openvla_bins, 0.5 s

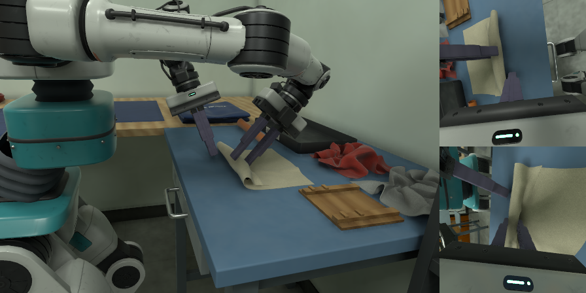R 51 29 689, -64 76 8, 72 57 39, 26. L -18 11 747, 35 93 13, -92 37 -13, 0. Base. Camera 1087, 3 -95 -31

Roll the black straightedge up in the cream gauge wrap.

128 128 128 128 128 128 32 139 137 112 128 128 128 0 128 128 128
